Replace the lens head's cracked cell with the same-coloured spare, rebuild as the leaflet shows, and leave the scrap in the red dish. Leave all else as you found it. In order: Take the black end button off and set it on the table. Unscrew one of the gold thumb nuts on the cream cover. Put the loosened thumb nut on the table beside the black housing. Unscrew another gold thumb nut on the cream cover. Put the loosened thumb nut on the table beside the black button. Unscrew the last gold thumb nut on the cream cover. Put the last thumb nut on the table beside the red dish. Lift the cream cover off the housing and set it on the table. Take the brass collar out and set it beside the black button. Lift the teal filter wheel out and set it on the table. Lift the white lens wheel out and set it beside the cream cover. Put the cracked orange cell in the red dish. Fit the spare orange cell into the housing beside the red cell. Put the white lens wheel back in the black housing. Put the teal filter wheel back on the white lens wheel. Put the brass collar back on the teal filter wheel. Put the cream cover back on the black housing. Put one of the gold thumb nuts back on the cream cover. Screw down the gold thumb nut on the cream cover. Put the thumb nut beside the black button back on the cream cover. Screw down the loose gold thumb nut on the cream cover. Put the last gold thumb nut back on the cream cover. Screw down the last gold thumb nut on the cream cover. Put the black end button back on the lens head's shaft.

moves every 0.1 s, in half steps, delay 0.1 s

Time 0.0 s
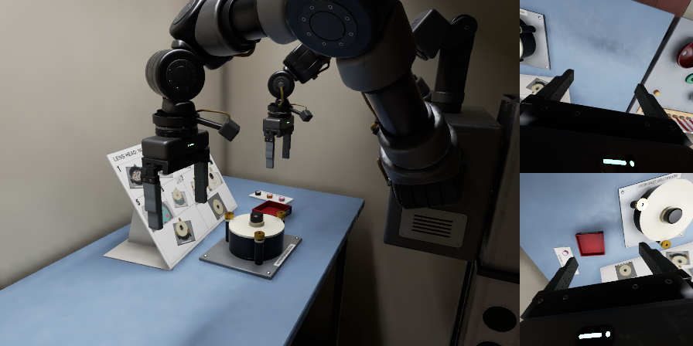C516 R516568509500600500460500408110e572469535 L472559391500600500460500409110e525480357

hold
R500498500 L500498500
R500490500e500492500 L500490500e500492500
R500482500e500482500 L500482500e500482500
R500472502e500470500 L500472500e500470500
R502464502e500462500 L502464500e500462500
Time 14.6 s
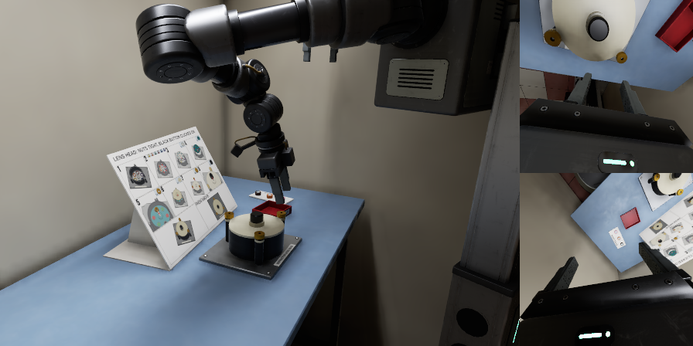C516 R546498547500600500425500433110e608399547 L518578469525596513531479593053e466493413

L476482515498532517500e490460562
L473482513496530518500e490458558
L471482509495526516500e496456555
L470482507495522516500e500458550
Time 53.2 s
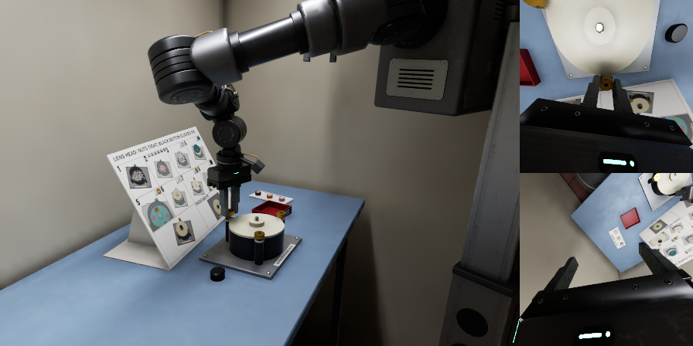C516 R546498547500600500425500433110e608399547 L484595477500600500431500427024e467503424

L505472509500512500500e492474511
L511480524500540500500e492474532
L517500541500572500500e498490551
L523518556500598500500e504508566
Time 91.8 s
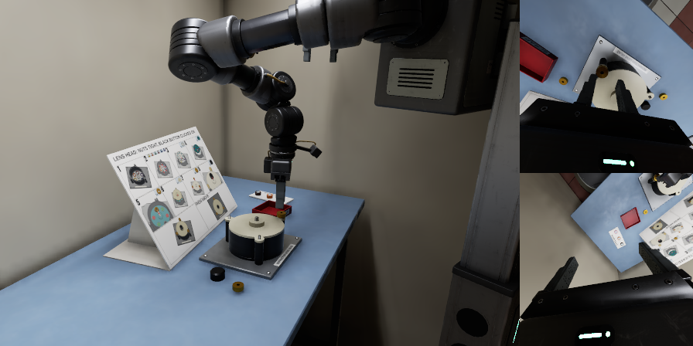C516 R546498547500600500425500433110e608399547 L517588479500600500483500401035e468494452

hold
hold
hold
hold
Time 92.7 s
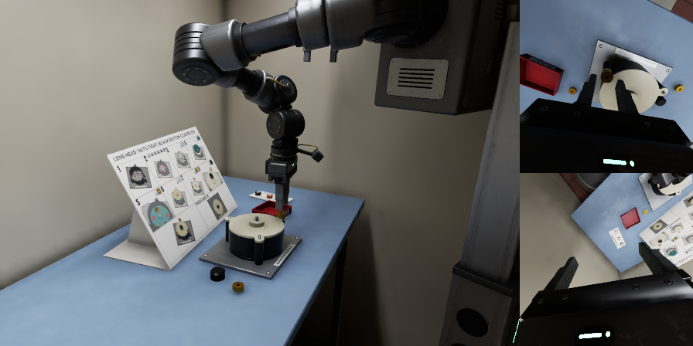C516 R546498547500600500425500433110e608399548 L518592481500600500468500405035e470497454

L500524500
hold
hold
L500498500500500500465
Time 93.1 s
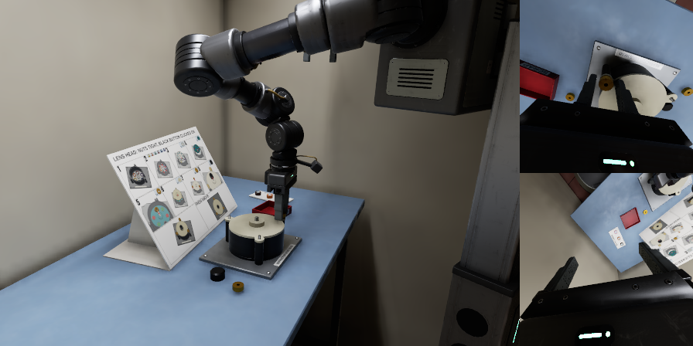C516 R546498547500600500425500433110e608399548 L518597481500600500466500406035e470501453

hold
hold
L500500500
hold
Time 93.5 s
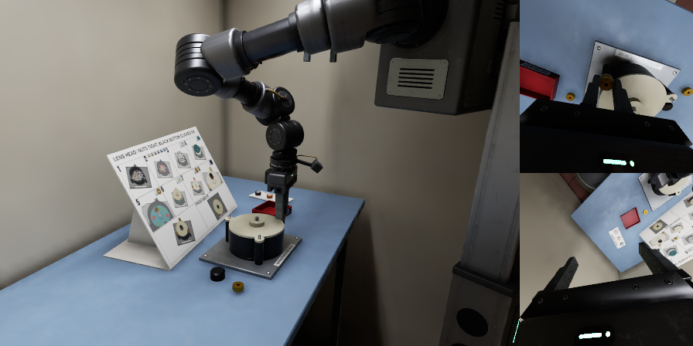C516 R546498547500600500425500433110e608399548 L518597481500600500466500406024e470501453

hold
L500500500500452500500
L500500500500404500500e500502500
L500500500500378500500
L500500500500376500500
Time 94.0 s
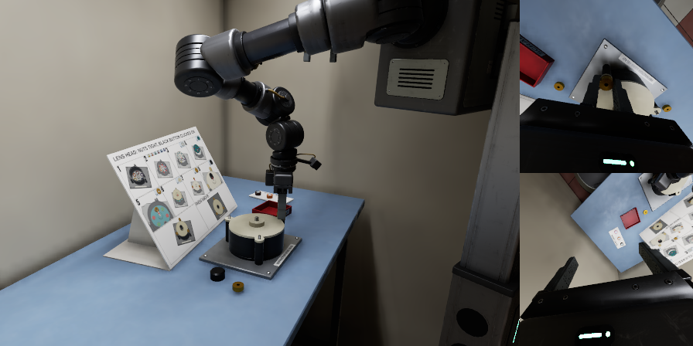C516 R546498547500600500425500433110e608399547 L518597481500600500507500400024e470502453

L500500500500374500500
L500500500500372500500
L500500500500374500500e500504496
L500500500502374499500
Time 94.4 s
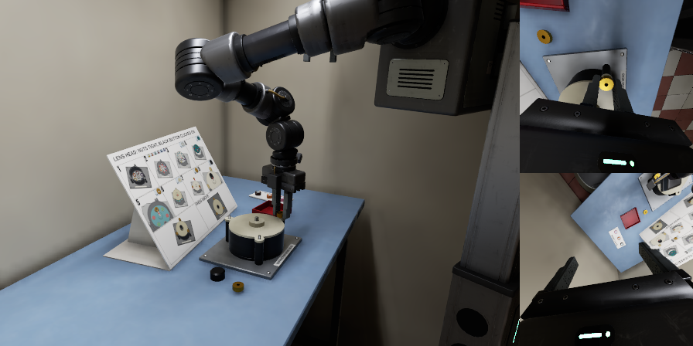C516 R546498547500600500425500433110e608399547 L518597481500600500581500441024e471504452

L500500500502372499500
L500500500500374500500
L500500500500374500500e502506499
L500500500500376500500
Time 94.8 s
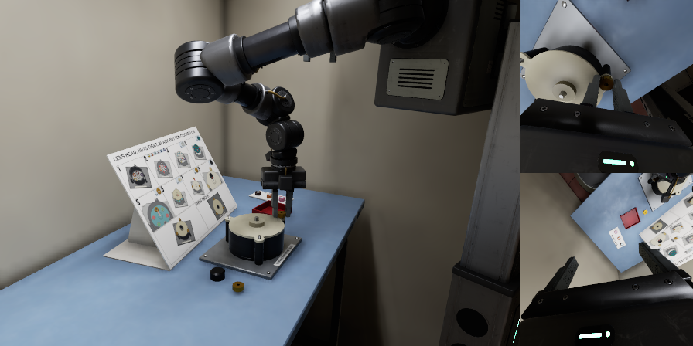C516 R546498547500600500425500433110e608399548 L518597481500600500593500536024e471505450

L500500500500374500500
L500500500500372500500e501504497
L500500500502372499500e499488507
L500500500502376499500
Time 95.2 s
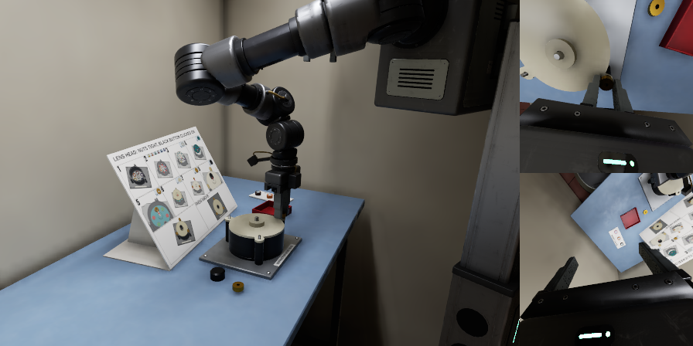C516 R546498547500600500425500433110e608399547 L518597481500600500543500591024e471506450

L500500500500374500500e498494505
L500500500500374500500
L500500500502372499500
L500500500502374499500
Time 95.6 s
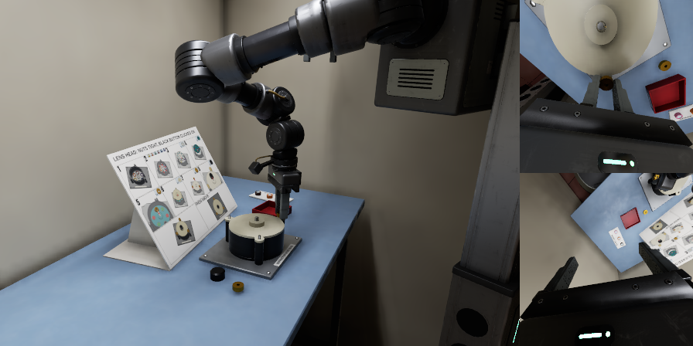C516 R546498547500600500425500433110e608399547 L518597481500600500458500591024e471505451

L500500500502374499500e502504495
L500500500500374500500
L500500500500374500500e499488510
L500500500500382500500
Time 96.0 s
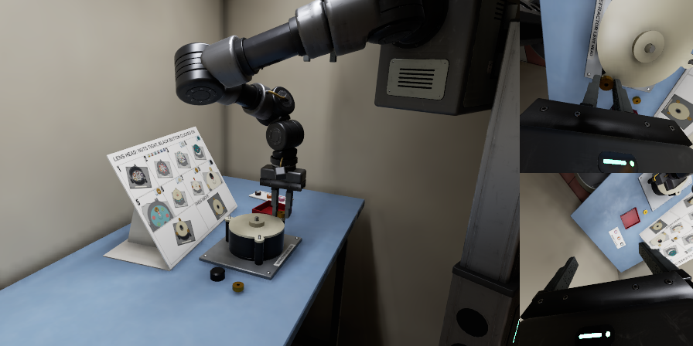C516 R546498547500600500425500433110e608399547 L518597481500600500403500526024e471506450

L500500500500424500500e496490505
L500500500500468500510
L500500500500494500509
hold
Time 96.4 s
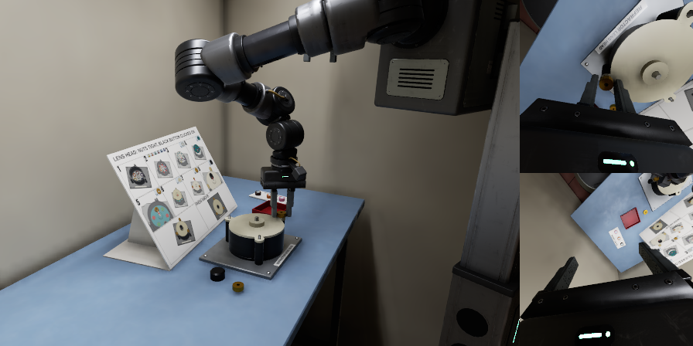C516 R546498547500600500425500433110e608399548 L518597481500600500402500481034e471504451

hold
L501500502500508500500
L501500502500548500500
L502500499500592500500
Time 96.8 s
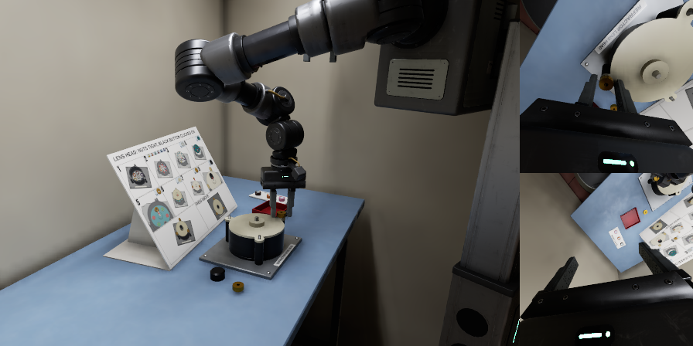C516 R546498547500600500425500433110e608399547 L518597481500600500401500486033e471504451

L502500499500616500500e497492504
L500500500500622500500
L500500500500624500500
L500500500500624500500
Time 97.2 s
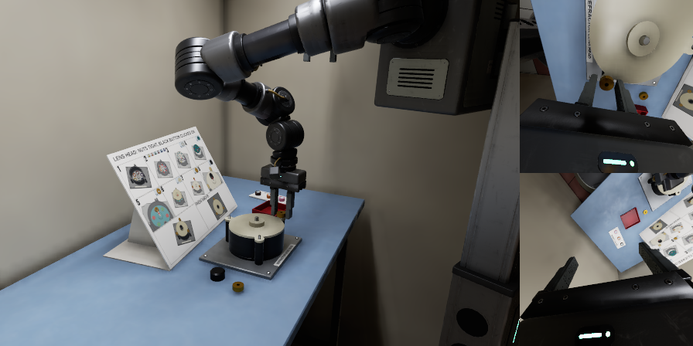C516 R546498547500600500425500433110e608399548 L518597481500600500427500568033e471503452

L500498500500624500500e500490509
L500498500501626502500
L500500500501624502500
L500500500500622500500e499490507
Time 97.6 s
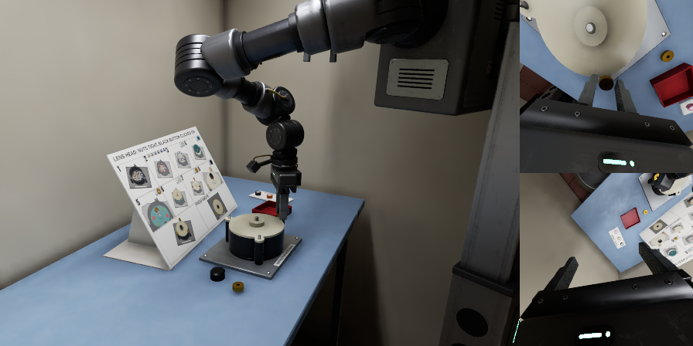C516 R546498547500600500425500433110e608399548 L518597481500600500494500600033e470502453

L500500500500622500500
L500500500500624500500
L502500499500624500500
L500500500500624500500e502492508
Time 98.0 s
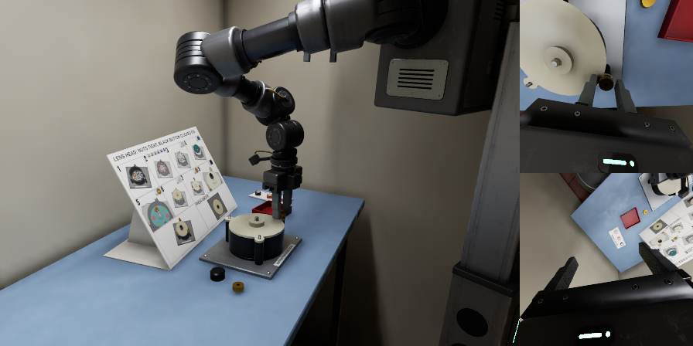C516 R546498547500600500425500433110e608399547 L518597481500600500578500562033e470500454

L500500500500624500500
L500498500501624502500
L500498500501622502500
L500500500500622500500e504490512
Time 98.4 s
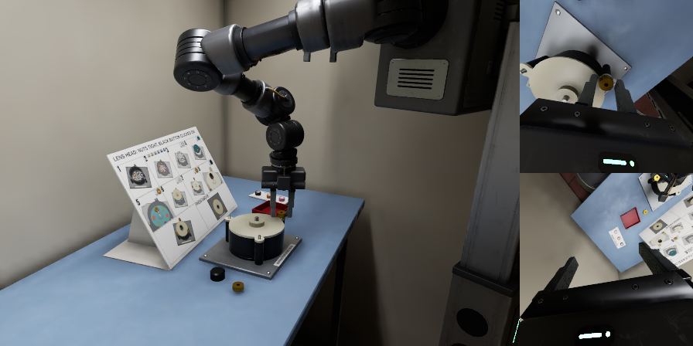C516 R546498547500600500425500433110e608399547 L518597481500600501600500491033e470499455

L500500500498622501500
L500500500498624501500
L500500500500624500500
L500500500500624500500
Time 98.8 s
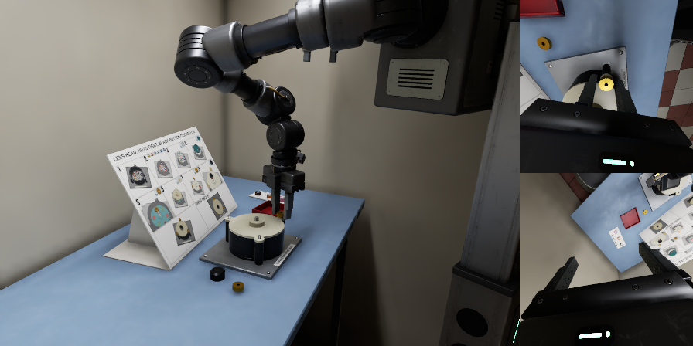C516 R546498547500600500425500433110e608399547 L518597481500600500550500413033e470497457

L500498500500622500500e500488509
L500498500500616500467
L500500500500578500500
hold
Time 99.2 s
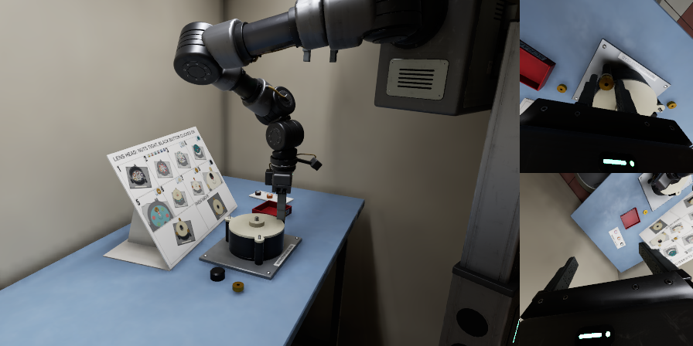C516 R546498547500600500425500433110e608399547 L518597481500600501482501402032e470495458

hold
hold
hold
L500500500500452500500
L500500500500404500500
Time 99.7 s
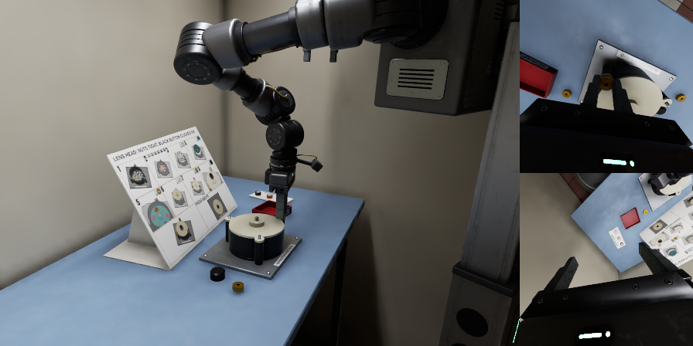C516 R546498547500600500425500433110e608399547 L518597481500600501479501402024e470495458

L500500500500378500500e501506497
L500500500500374500500
L500500500500374500500
L500500500502374499500
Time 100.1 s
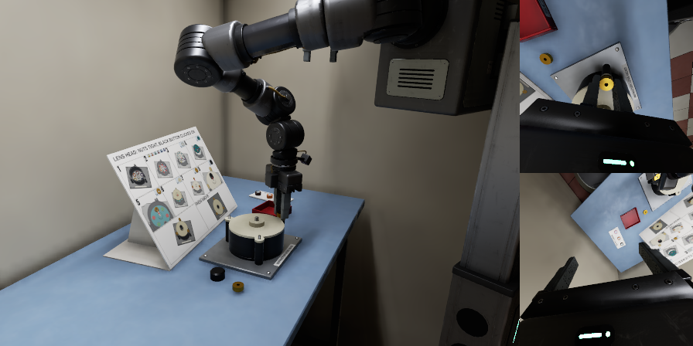C516 R546498547500600500425500433110e608399547 L518597481500600500558500418024e470497457

L500500500502374499500e499504494
L500500500502374499500
L500500500500374500500
L500500500500374500500
